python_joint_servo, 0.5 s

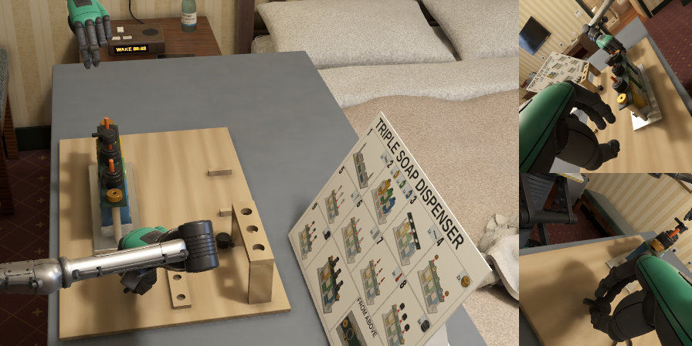R joints 104 50 -100 67 144 -96 -104, 517 -244 52, -12 21 -97, -48 84 25, 18, tips 15 30 125, 24 62 126, 7 64 126, -10 43 56, -22 42 51. L joints 110 83 -80 100 139 -75 -63, 473 282 203, 12 -27 -95, -16 94 -29, 20, tips 15 -29 124, 24 -64 126, 6 -64 126, -10 -40 66, -22 -39 60. Torso joints 167. Base. Camera 483 -1174 902, 20 80 -56, 98 -22 4
right.servo_j([1.821, 0.879, -1.742, 1.165, 2.513, -1.670, -1.824])
right.gripper.move(0.018)
right.move_thumb(0.015, 0.030, 0.125)
right.move_index(0.024, 0.062, 0.126)
right.move_middle(0.007, 0.064, 0.126)
right.move_ring(-0.010, 0.043, 0.056)
right.move_little(-0.022, 0.042, 0.051)
left.servo_j([1.912, 1.445, -1.401, 1.752, 2.426, -1.316, -1.092])
left.gripper.move(0.020)
left.move_thumb(0.015, -0.029, 0.124)
left.move_index(0.024, -0.064, 0.126)
left.move_middle(0.006, -0.064, 0.126)
left.move_ring(-0.010, -0.040, 0.066)
left.move_little(-0.022, -0.039, 0.060)
torso.move(0.167)
base.move(0.000, 0.000, 0.000)

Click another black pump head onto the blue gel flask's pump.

right.servo_j([1.983, 0.991, -1.720, 1.512, 2.554, -1.349, -1.372])
right.gripper.move(0.003)
right.move_thumb(0.015, 0.041, 0.121)
right.move_index(0.023, 0.058, 0.125)
right.move_middle(0.006, 0.059, 0.124)
right.move_ring(-0.010, 0.043, 0.055)
right.move_little(-0.021, 0.041, 0.051)
left.servo_j([1.911, 1.445, -1.402, 1.752, 2.426, -1.316, -1.093])
left.gripper.move(0.021)
left.move_thumb(0.014, -0.029, 0.125)
left.move_little(-0.021, -0.039, 0.059)
